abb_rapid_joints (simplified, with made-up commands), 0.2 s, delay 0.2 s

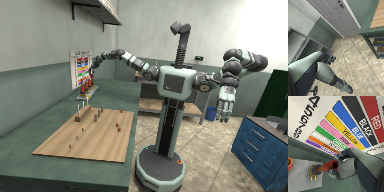R joints 154 59 -103 54 -31 -23 36, 68 -857 145, -3 -2 -100, -11 -99 3, 21, tips 12 22 104, 20 56 105, 5 55 105, -8 36 47. L joints 151 49 50 110 65 -8 -33, 504 266 242, 0 0 -100, -100 0 0, 81, tips 13 10 103, 18 -89 104, 3 -89 105, -11 -90 102. Torso joints 705. Base. Camera 1077 158 455, -87 -35 -34, -41 91 11
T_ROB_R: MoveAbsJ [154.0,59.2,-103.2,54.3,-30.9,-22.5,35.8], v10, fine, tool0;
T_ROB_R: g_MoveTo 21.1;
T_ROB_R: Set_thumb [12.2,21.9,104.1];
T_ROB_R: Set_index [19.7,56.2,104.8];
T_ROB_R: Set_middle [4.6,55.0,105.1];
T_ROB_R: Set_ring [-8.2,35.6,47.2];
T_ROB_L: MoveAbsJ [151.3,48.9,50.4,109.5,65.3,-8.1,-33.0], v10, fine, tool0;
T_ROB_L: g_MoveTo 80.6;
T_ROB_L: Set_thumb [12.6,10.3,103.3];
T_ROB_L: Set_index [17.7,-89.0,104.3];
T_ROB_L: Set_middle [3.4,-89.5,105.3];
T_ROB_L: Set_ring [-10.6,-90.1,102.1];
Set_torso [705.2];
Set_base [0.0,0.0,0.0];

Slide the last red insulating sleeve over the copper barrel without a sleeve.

T_ROB_R: MoveAbsJ [152.5,60.0,-101.6,55.1,-30.1,-21.0,35.6], v60, fine, tool0;
T_ROB_R: g_MoveTo 6.1;
T_ROB_R: Set_thumb [13.0,32.9,101.3];
T_ROB_R: Set_index [18.9,50.5,103.3];
T_ROB_R: Set_middle [4.6,50.7,103.2];
T_ROB_R: Set_ring [-8.2,34.9,48.0];
Set_base [-0.2,-0.1,0.0];
